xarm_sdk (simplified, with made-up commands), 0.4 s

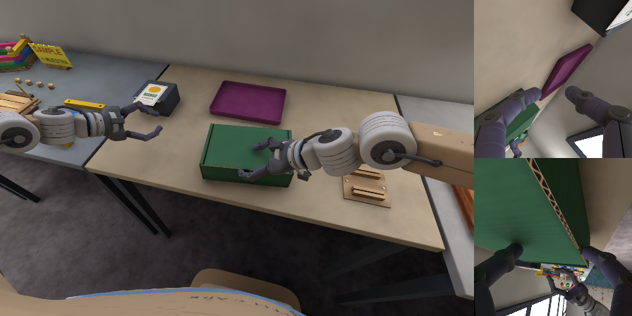R 431 59 82, 28 69 -67, -95 27 -12, 69, tips 0 -43 146, 0 42 146. L 504 365 90, 72 -52 -47, 68 36 64, 26, tips 0 22 146, 0 -21 147. Base. Head 13 52. Camera 99 19 525, 59 13 -80, 22 -97 0
right.set_servo_cartesian([430.9, 59.1, 81.6, -169.5, 47.1, -98.2])
right.set_gripper_position(462)
right.move_thumb(0.0, -43.0, 146.2)
right.move_index(0.0, 42.1, 146.5)
left.set_servo_cartesian([503.6, 364.5, 89.8, 126.1, 37.3, 78.1])
left.set_gripper_position(178)
left.move_thumb(0.0, 22.0, 146.0)
left.move_index(0.0, -21.1, 146.7)
base.move(0.0, 0.0, 0.0)
head.move(12.9, 52.5)

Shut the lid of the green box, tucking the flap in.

right.set_servo_cartesian([431.0, 59.3, 100.6, -170.2, 47.2, -98.7])
right.set_gripper_position(484)
right.move_thumb(0.0, -44.7, 146.2)
right.move_index(0.0, 44.2, 146.4)
left.set_servo_cartesian([528.4, 418.2, 83.8, 114.0, 24.6, 65.1])
left.set_gripper_position(176)
left.move_index(0.0, -21.2, 146.5)
base.move(0.0, -0.1, 0.0)
